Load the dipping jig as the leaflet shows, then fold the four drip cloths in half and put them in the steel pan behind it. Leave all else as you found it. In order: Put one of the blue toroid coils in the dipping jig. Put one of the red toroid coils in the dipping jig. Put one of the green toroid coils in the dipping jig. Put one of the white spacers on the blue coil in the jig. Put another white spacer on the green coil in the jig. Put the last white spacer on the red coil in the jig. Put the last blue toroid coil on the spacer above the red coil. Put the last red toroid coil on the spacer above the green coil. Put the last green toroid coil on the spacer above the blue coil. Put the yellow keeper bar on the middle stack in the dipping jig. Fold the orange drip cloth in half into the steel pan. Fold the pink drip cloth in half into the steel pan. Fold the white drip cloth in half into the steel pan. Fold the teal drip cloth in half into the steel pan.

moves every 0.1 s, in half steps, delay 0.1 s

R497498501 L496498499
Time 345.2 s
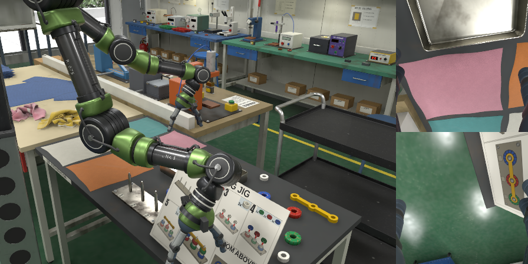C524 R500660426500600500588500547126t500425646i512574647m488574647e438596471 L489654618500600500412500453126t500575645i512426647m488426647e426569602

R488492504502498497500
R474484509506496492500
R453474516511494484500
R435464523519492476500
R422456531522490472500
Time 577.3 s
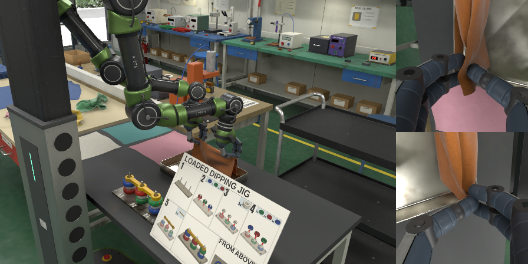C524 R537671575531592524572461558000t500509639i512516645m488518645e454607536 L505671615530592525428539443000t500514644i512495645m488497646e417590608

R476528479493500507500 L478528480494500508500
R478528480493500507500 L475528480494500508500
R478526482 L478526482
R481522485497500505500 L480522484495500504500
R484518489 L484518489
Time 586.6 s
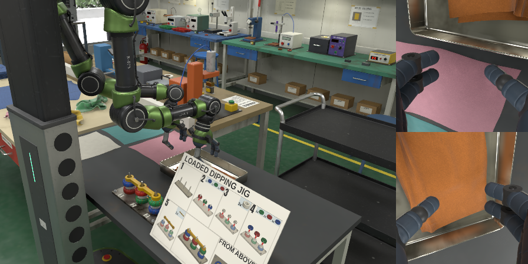C524 R513675585524594522569467565051t500465645i512534647m488533647e444608531 L479675621525594522432533435051t500535645i512466647m488466647e392603609

R460500575 L459500574499498502500
R460500575499498504500 L460500575498500503500
R460502575499500504500 L459500576498500503500
R460502575497500505500 L460502575497500505500
R459504574497500505500 L459504574497500505500
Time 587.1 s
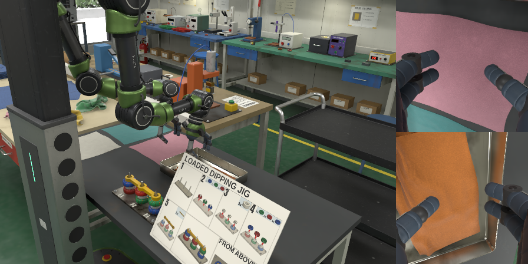C524 R505676600522595521569469566051t500465645i512534647m488533647e448608536 L471676637523595520431531434051t500535645i512466647m488466647e388604613

R459504574495500507500 L459506574497500505500
R459504574495500507500 L459506574497500505500
R460506572495500507500 L457506573495500507500
R458506571495500507500 L458506571495500507500
R460508572494500508500 L460508572494500508500
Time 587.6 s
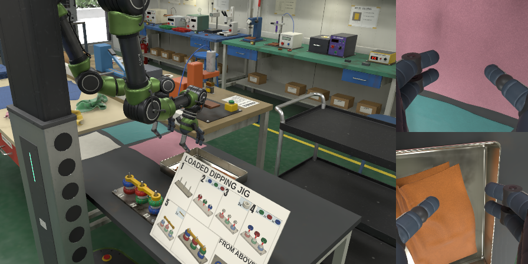C524 R497677616519597518570474566051t500465645i512534647m488533647e453606545 L463677652519597517430526433051t500535645i512466647m488466647e387604617

R459510574494498508500 L460510572494500508500
R459514576492498509500 L460514575492498509500
R459520576489500512500 L459522576489498512500
R463528574488500514500 L463528574488500514500
R467532562487500515500 L467532562487500515500
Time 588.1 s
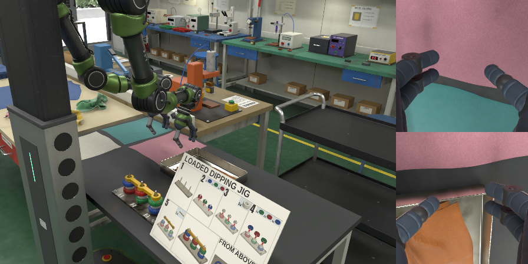C524 R489680631513598512571482568051t500465645i512534647m488533647e458602560 L454680668513598512429518432051t500535645i512466647m488466647e390601625

R478532543487500515500 L475532543487500515500
R484528523487500515500 L486528524488500514500
R492522509488500514500 L492524512489500512500
R494514501 L496516502492500509500
R498506499497500505500
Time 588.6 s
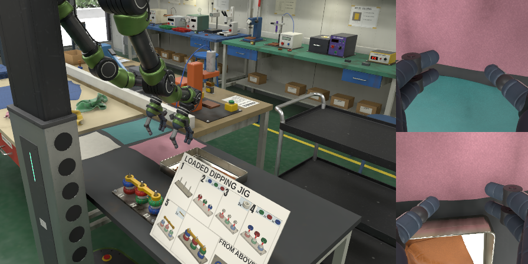C524 R484687641503600502572497569051t500465645i512534647m488533647e465593579 L450687677503600502428504431051t500535645i512466647m488466647e400594637

R499502497
hold
hold
hold
hold
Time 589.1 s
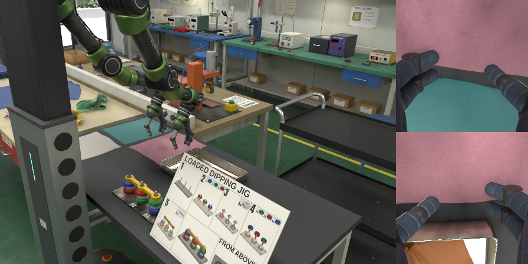C524 R484688641500600501572499569051t500465645i512534647m488533647e466590582 L449688677501600500428501431051t500535645i512466647m488466647e403592639

hold
R501498496 L501498496
hold
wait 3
R499502497e503500507 L498502499e507500505
R499514497e503512507 L498514499e507512505
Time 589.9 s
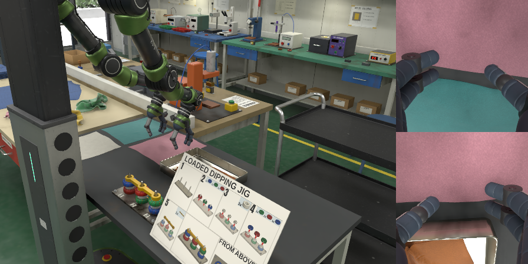C524 R484688640500600501572499569051t500465645i512534647m488533647e466590582 L450688676501600500428501431051t500535645i512466647m488466647e403592639

R499530497e503528507 L498530499e507528505
R499540497e503540507 L498540499e505540503
R498538499e504538505 L498538499e505540503
R498524499e502524504 Le505524503
Re502508504
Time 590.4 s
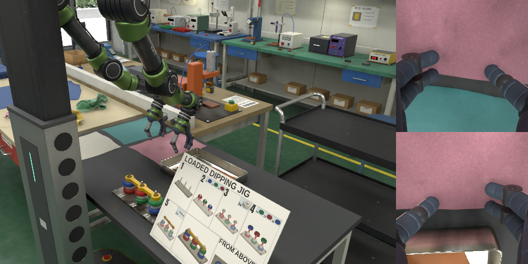C524 R484694640500600501572499569051t500465645i512534647m488533647e467596582 L450694677501600500428501431051t500535645i512466647m488466647e403597639

R498500496500500500500 L499500497
R498498496
hold
hold
hold
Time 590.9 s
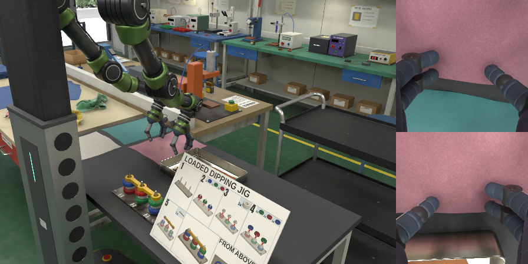C524 R484695640500600501572499569051t500465645i512534647m488533647e466598582 L450695677501600500428501431051t500535645i512466647m488466647e403599639

hold
R499500497 L497500498
R499502497 L497502498
R499504497 L497504498
R498504496 L499504497
R497504498 L499504497
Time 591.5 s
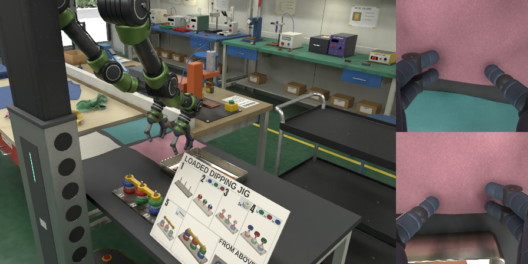C524 R484696640500600501572499569051t500465645i512534647m488533647e467597583 L450696677501600500428501431051t500535645i512466647m488466647e403599639

R498504499 L499506497
R498504499
R499506497 L497504498
Rm500501500 L497504498
R498504496
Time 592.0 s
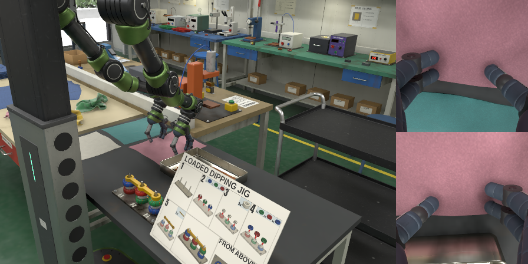C524 R484697640500600501572499569051t500465645i512533646m488533646e467596584 L450697677501600500428501431051t500535645i512467647m488466647e404598640

R498502496
L498502496499500502500
hold
Rt500501501m500501501
Rm500502501
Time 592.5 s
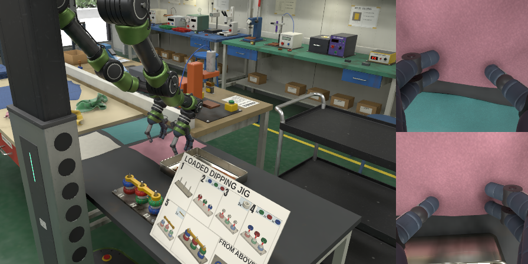C524 R484697640500600501572499569051t500465645i512533646m488533646e467596584 L450697677501600500428501430051t500535645i512467647m488466646e404598640

L497502498i500499500
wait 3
Rt500506500i500495500m500495500 Lt500495500i500505500m500505500
R499502497500500500500 L497502498500500500500
Ri500495500 L498502496501500498500
Rt500500499i500495500m500495500 Lt500495500i500505500m500505500
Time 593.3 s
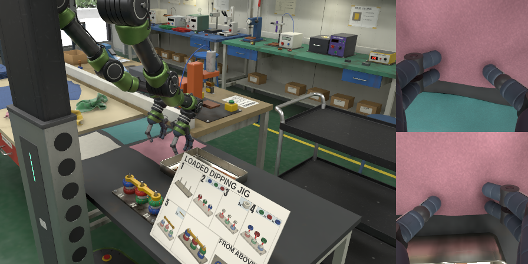C524 R484696640500600500572500569047t500468646i512530647m488533647e467596584 L450697677501600501428501431047t500532645i512470647m488467646e404598640

Ri500495500 Li500505500
Ri500495500m500499500 Li500505500m500505500
R498502496i500495500 Lt500495500i500505500m500505500
Ri500495500 Li500505500m500505500
Ri500495500 Lt500495500i500505500m500505500
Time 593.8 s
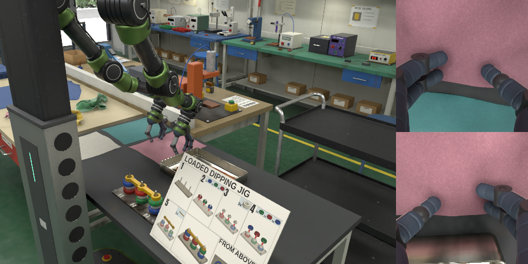C524 R484697640500600501572499569043t500467645i512523646m488532647e467596584 L450697676501600501428502431039t500530646i512476647m488472647e403599640

Ri500495500 L498504499t500495500i500505500m500505500
R498502496i500495500 Lt500494500i500505500m500505500
Ri500495500 L498502499i500505500m500506500
Ri500495500 Li500505500
Ri500495500 Lt500493499i500505500m500506499
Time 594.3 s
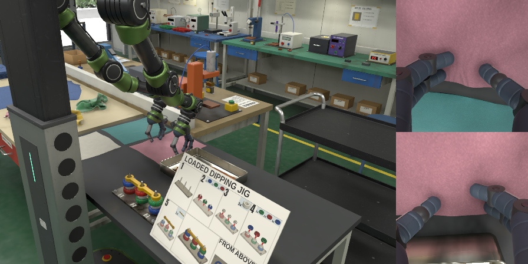C524 R484697640501600501572499569040t500467645i512517647m488532647e467596584 L450696676501600501428502431031t500527646i512484647m488475647e403598640

Ri500495500 Lt500494499i500505500m500507499
R496504495i500494500 L497504498t500494499i500505500
Rt500501500i500498499m500499500 Lt500495500i500505500
R495502494t500505499i500496498m500496499 Lt500495500i500505500m500501500
Rt500507499i500494498m500495499 Lt500495500i500505500
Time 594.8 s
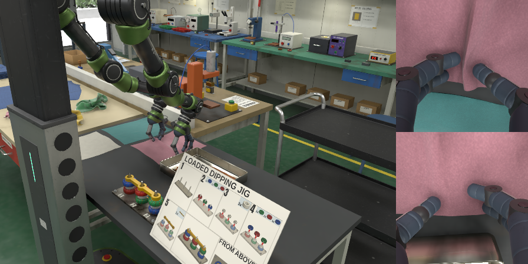C524 R485697641500600501573499569039t500467645i512515647m488531647e467596584 L450697677502600501428502431019t500521645i512490647m488478647e403599640

Lt500495500i500505500
Rm500494499 Lt500495500i500506500
R498502496t500503500i500497500m500493500 Lt500494500i500506500
Rt500503500 Lt500494500
Ri500498500m500493500 Lt500493499
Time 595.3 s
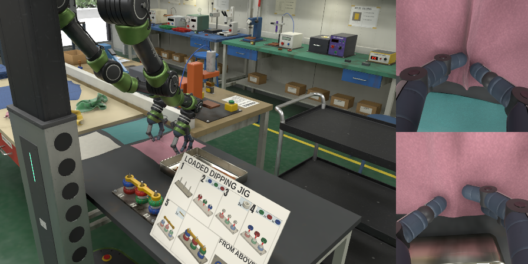C524 R484697641501600501572499569027t500474644i512508645m488529646e467596584 L449696676502600501428502431013t500517646i512497647m488477647e403599639

Rt500503500i500497499m500493499 L500502500t500492499
R496504495m500492499
Rt500502500 Lt500493499
Rt500502500i500498500m500492499 Lt500493499
Lt500492499
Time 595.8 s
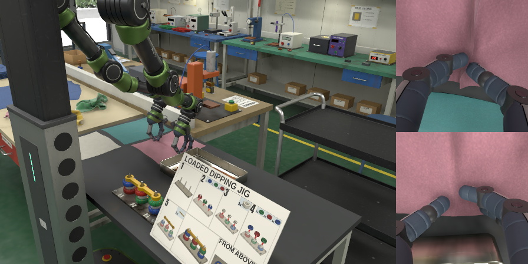C524 R485697641501600501572499569021t500478644i512505644m488527646e468596585 L449696676501600500428501431008t500513647i512498647m488479647e403599639

Ri500498500m500492499 L500504500t500492499
Rt500502500 L500504500t500494497i500505498m500504499
Ri500498500m500492499 Lt500491495i500507496m500507498
L500502500t500490495i500508496
Rt500502499m500492499 L500500500
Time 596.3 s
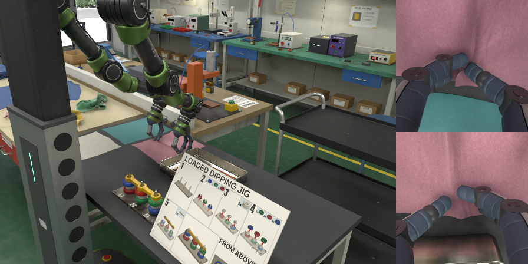C524 R484697641501600501572499569018t500480644i512503645m488525646e468596585 L450697676501600501428501431003t500511646i512498647m488483646e403599640

R496502492i500499500m500492499 L498500499
Ri500499500 L498502499
Rt500501500
Ri500499500
Rt500501500i500499500m500494499
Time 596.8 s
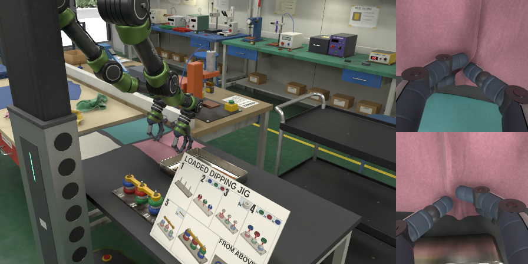C524 R484697641501600501572499569013t500482643i512501645m488522646e467596584 L450697676502600501428502431001t500510646i512498647m488485645e403599639

hold
Rt500501500i500499500 L498504499
R496504495m500494499
Ri500499500 L498502499
Rt500501500
Ri500499500
R496502492
Rt500501500m500494500
